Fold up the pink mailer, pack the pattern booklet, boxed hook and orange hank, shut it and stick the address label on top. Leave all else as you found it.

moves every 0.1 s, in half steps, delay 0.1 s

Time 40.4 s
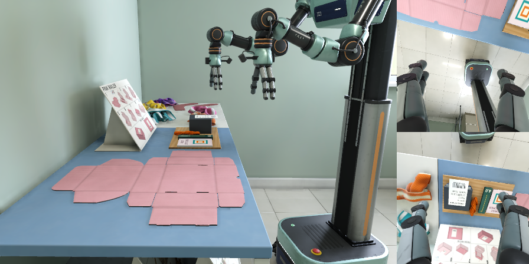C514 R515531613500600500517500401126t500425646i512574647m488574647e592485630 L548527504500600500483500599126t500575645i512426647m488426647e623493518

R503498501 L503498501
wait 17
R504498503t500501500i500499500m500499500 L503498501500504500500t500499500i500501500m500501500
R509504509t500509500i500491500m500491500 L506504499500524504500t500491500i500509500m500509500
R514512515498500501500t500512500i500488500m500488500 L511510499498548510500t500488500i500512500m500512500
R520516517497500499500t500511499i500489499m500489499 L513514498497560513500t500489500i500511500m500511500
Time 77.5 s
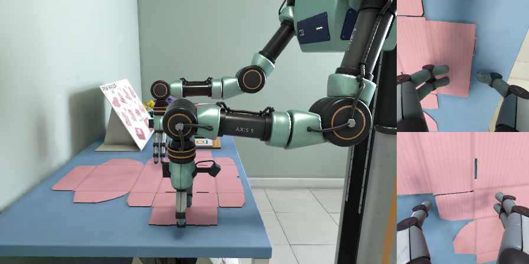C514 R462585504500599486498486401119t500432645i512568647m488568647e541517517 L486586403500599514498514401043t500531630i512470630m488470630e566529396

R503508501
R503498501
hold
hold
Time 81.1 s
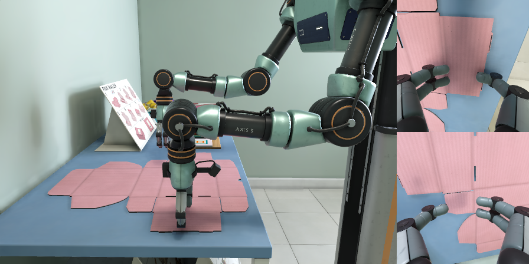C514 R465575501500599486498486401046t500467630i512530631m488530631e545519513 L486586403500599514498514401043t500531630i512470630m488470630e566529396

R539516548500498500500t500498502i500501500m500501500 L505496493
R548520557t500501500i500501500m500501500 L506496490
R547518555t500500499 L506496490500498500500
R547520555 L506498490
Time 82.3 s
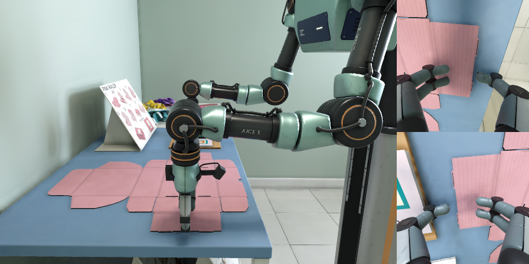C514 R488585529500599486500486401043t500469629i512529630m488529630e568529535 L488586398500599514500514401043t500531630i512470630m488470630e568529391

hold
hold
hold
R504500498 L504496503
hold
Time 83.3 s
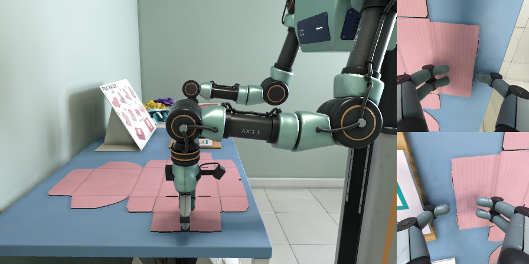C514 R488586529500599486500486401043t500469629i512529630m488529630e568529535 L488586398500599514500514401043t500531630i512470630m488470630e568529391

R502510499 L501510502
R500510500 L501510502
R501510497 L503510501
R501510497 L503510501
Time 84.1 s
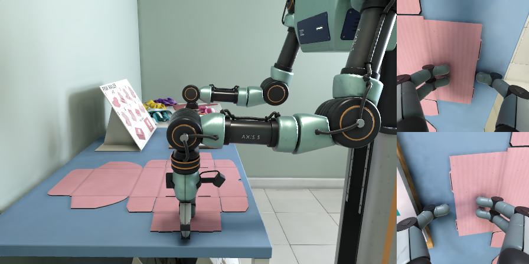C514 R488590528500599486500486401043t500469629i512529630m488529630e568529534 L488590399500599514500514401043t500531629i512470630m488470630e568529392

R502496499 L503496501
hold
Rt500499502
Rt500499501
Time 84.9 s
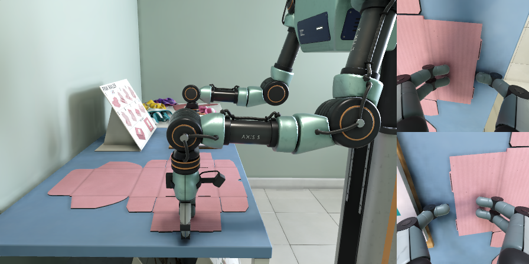C514 R488590528500599486500486401043t500469630i512529630m488529630e568529534 L488590399500599514500514401043t500531629i512470630m488470630e568529392

R499506494500498500500 L501504502
R499506489 L502504508
R499504485 L502504513
R500504487 L500502513
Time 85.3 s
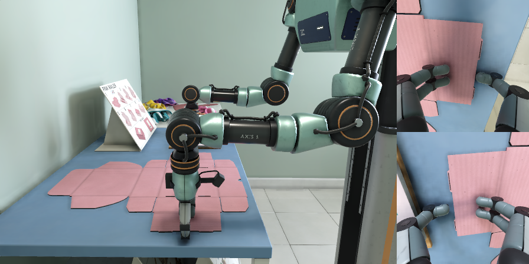C514 R488590527500599487500487401044t500469629i512529630m488529630e567529533 L488590399500599513500513401043t500531629i512470630m488470630e567529393

R501504488t500501501 L502502513
R501504488 L501502511
R502504490 L502502508
R503502492 L503500505
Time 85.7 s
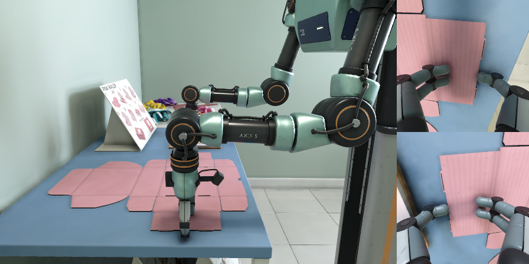C514 R487590526500599487500487401045t500468629i512529630m488529630e567529532 L487590401500599513500513401045t500532629i512470630m488470630e567529395

R503500492 L503498505t500498501
R503498492t500503501 L502498504t500497501
R504496494t500504501 L502494504
R502492495t500505500 L502492504t500496500
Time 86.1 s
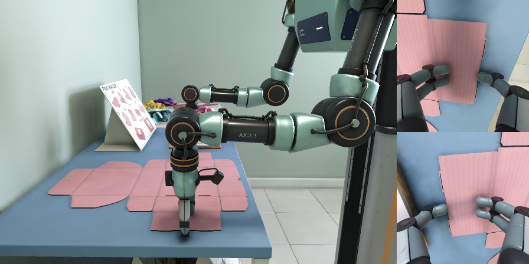C514 R488590525500599487500487401046t500466631i512529630m488529630e567529531 L487590401501599513500513401046t500533631i512470630m488470630e567529395

R503488496 L502488504t500495499
R501482497t500506499 L504482503
R502476495t500506498 L503476505t500494498
R502470490t500506498 L503470510
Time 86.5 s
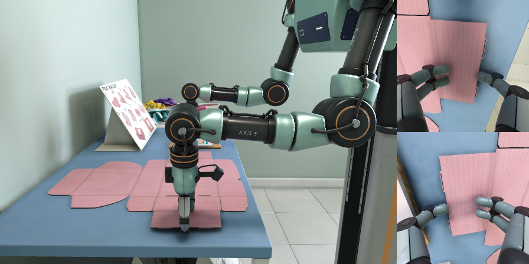C514 R488588526500599486500486401045t500467631i512529630m488529630e567529532 L487587401501599513500513401046t500533631i512470630m488470630e567529394

R501466484498500501500 L501466515t500494497
R501462479496500500500t500506497 L502464521504500500500t500493497
R500460473491500500500t500507497 L502462526507500501500
R502462468488500499500t500508497 L503462532512500501500t500492497
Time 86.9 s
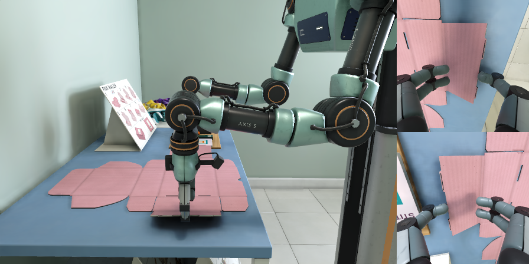C514 R488581524500599486500486401046t500467631i512529630m488529630e567529531 L487581403500599514500514401046t500533630i512470630m488470630e567529395

R501462462485500501500t500508497 L502462539515500499500t500492497
R502466454482500500500 L502468544518502500500t500492497
R501480466 L501480533513502500500t500493499
R502502499497500499500t500505500 L503502501502500499500
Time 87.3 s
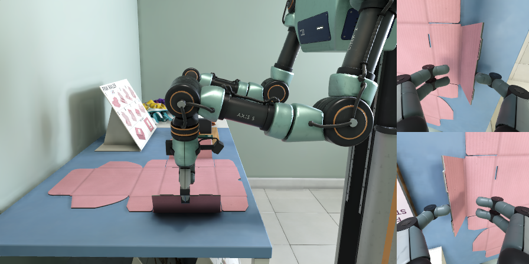C514 R488573517500597476500476403040t500473627i512529630m488529630e566529530 L487573410500597523500523403039t500527627i512470630m488470630e566529396

R497514530507500501500t500502501 L497514470493500499500t500498501
R486510545510500502500t500497502 L488512457489500501500t500504502
R467496537509500505500t500495502 L469496464491500504500t500506502
R438484519504500509500t500495501 L439484481495500509500
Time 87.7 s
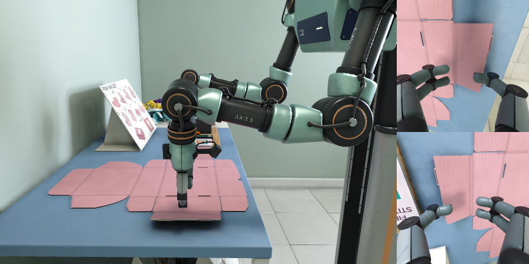C514 R484575523499598481500481402040t500472629i512529630m488529630e564528533 L484575403499598518500518402041t500528629i512470630m488470630e563528393

R418482496502500508500t500497501 L417482503498500510500
R409492474503500505500 L410492525498500505500
R415510455504500500500 L416510546497500499500
R430528439504500496500 L428530562496500496500
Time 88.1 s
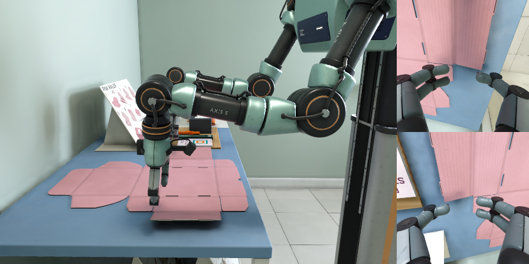C514 R467574519496599483501483401043t500469630i512529630m488529630e549522528 L467574407497599516499516401043t500531629i512470630m488470630e548522399

R446542435504500494500 L447544564495500494500
R466554445504500496500 L468554554496500496500
R485548465 L486548534
R499526485 L496526515
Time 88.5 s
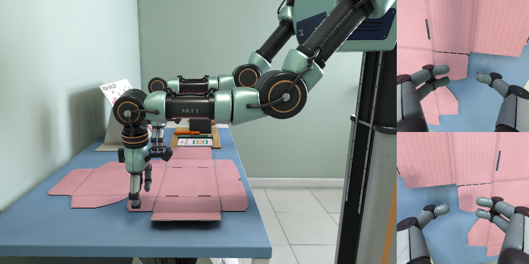C514 R458585509500599486500486401043t500469630i512529630m488529630e538515520 L458585418501599514500514401043t500531629i512470630m488470630e538516408

L500506504
hold
R503498501 L504498500500500500500
R502506499 L501504502
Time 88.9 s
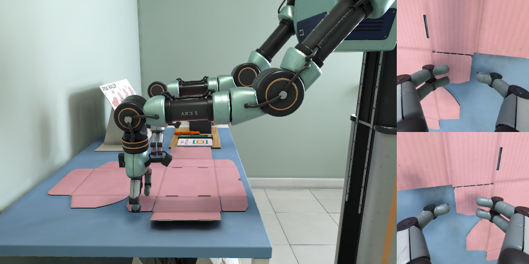C514 R458586508499599486500486401043t500469630i512529630m488529630e538515519 L458586419500599514500514401043t500531629i512470630m488470630e537515408

R502520499 L502520508
R503530496 L504530512
R502522495 L503522510
R503510492 L502510508
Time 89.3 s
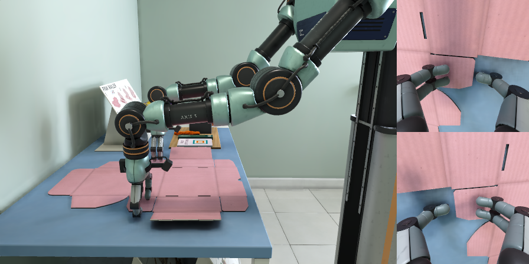C514 R458590507500599486500486401043t500469629i512529630m488529630e536514519 L458590420500599514500514401043t500530629i512470630m488470630e536514409

R504504489 L504504512
R505504487 L503504514
R504504485 L503504514t500500501
R503502487 L504502512
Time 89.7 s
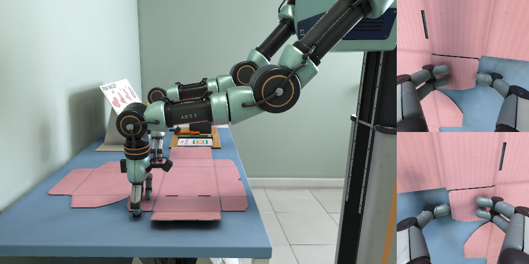C514 R458590506499599486500486401043t500469629i512529630m488529630e536513518 L458591422500599513500513401043t500531628i512470630m488470630e536514410

R503500492 L504500509t500500502
R504496494 L504498509
R504492494497500499500 L504492507t500498501
R504486494t500503500 L504486507
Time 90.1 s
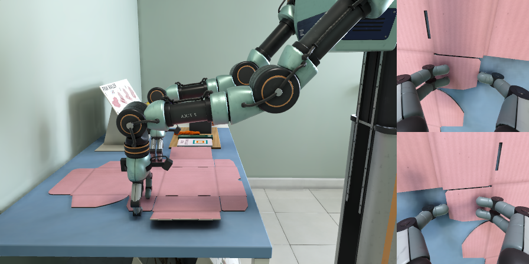C514 R458590505499599487500487401046t500467630i512529630m488529630e536513518 L458590423500599513500513401046t500534630i512470630m488470630e536514411

R504476494 L504478507t500496500
R505466491t500504499 L504468509t500495499
R504458485496500500500t500505498 L504458513504500500500t500494498
R503454479494500501500t500506498 L503454521506500499500t500493498
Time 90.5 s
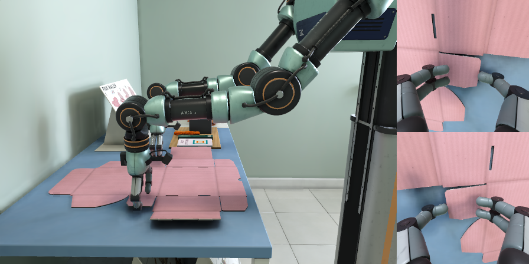C514 R458584504499599486500486401046t500466631i512529630m488529630e538515517 L458584424500599514500514401047t500534631i512470630m488470630e537515411

R504452471492498502500 L503452530509500500500
R504454462489498501500t500507498 L503454537511500504500t500493497
R503460456486500503500 L504460545515500504500t500492497
R505466451484500504500t500507499 L503466552517500503500
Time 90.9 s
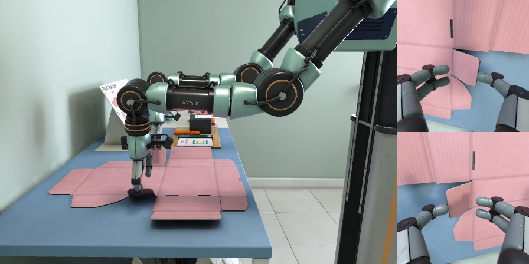C514 R458576499498598481500481402044t500468629i512529630m488529630e539515516 L458576428498598518500518402044t500532629i512470630m488470630e538516413

R505474446482500504500 L503474556517502503500
R504482445481498503500t500505501i500495500m500495500 L504482554517502503500t500495502i500505501m500505501
R504490449481498503500t500501502 L504490549520500504500t500499503
R506496453479498503500t500501502 L503498547522500505500t500500502i500505500m500505500
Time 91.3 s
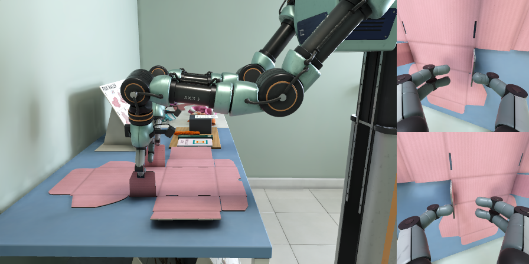C514 R458570489496595470501470405035t500476627i512527630m488527630e540516513 L458570439496596529498529404035t500524627i512472631m488472631e540516416

R506506457478500504500i500496501m500496501 L503508543524502504500t500500502i500505500m500505500
R504518462475498503500t500501502i500496501m500496501 L503518538524502504500i500505500m500505500
R503530470476498501500t500501501i500495500m500495500 L504528531523502502500t500504501i500502500m500502500
R501534475479498502500t500497501i500495500m500495500 L503534525521500501500t500500499i500501499m500501499
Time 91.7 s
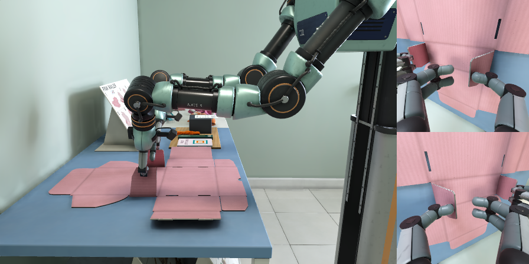C514 R459573480494589454503454411028t500477629i512522631m488522631e542517513 L458574448494589546497546411029t500524629i512478631m488478631e541518416

R502538481482500500500t500499500i500499500m500499500 L502538517518500500500
R504538489485500501500t500503499i500497499m500497499 L503538510513500500500t500496499i500503499m500503499
R504534494489500501500t500505498i500497498m500497498 L503534505510500502500i500503499m500503499
R502530495t500505498i500496498m500496498 L503528505507500501500t500497500i500504499m500504499
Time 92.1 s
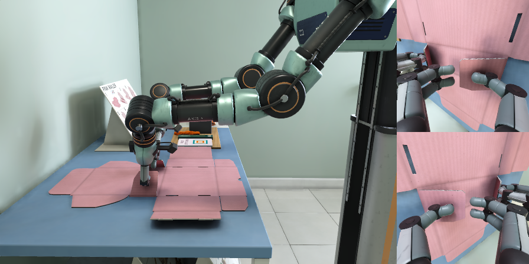C514 R459581477494583445504445417022t500479628i512518630m488518630e540516515 L458582451495584555497554416024t500522628i512480630m488480630e540517413

R501526493498500501500t500504499i500496499m500496499 L504526507t500497500i500504499m500504499
R502522495t500503500 L503522505t500497499i500504499m500504499
R502514495t500504500i500497500m500497500 L503516505t500496499i500504499m500504499
R503502501t500502500 L503504501
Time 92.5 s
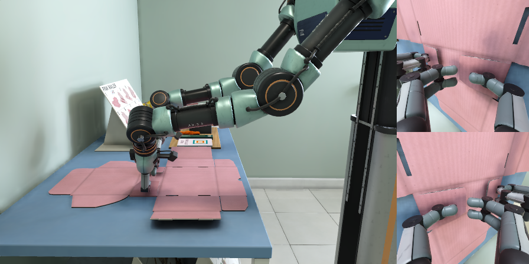C514 R458585476494583444504445417014t500484627i512514629m488514629e538515515 L458585452494583555496555417016t500518626i512485629m488485629e538516413

R504486507t500499501i500501500m500501500 L503488496t500501502i500499501m500499501
R504470516t500495502i500506501m500506501 L503472487500502500500t500504503i500495502m500495502
R503456525503500501500t500493503i500508502m500508502 L502458477498500501500t500506503i500493502m500493502
R504454531504500500500t500492502i500508501m500508501 L505454469496500500500t500508502i500492501m500492501
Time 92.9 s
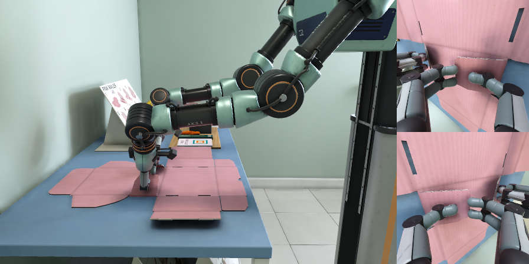C514 R458581479494583445504445417020t500481629i512518630m488518630e541517516 L458581449494583555496555416021t500520629i512482630m488482630e540517412

R503458538507500501500t500487502i500512501m500512501 L504458462493500499500t500512502i500488501m500489501
R503466543509500500500t500490501 L504464458491500500500i500491500m500491500
R505470547513500498500t500494501 L506468453488500499500t500505500i500494500
R516470550513502496500 L515470450487500495500
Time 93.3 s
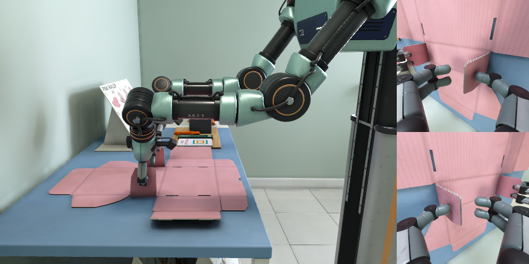C514 R459574487494586450504450413043t500469630i512529631m488529631e542518519 L459574441494587549497549413042t500531630i512471631m488471631e542519409

R530470556516502492500t500500499 L529470446483500493500
R547474555518500491500 L547472446482500491500
R562482549518500491500 L565480450482500491500
R579492541514500493500 L579492456484500495500
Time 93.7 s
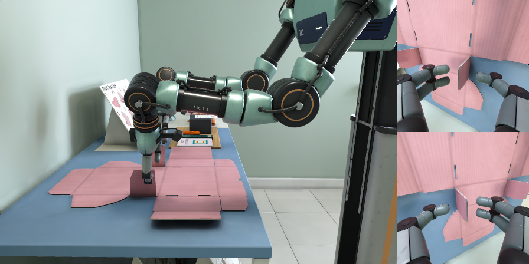C514 R466569497498591459501459409044t500469629i512530631m488530631e546520521 L465569431498592540499540408043t500531630i512470631m488470630e545521407

R595502533512500496500 L595502466487500497500
R604508525511500499500 L604508475490500498500
R607510523511500499500 L607510478490500498500
R607512523511498499500 L607512476490500498500
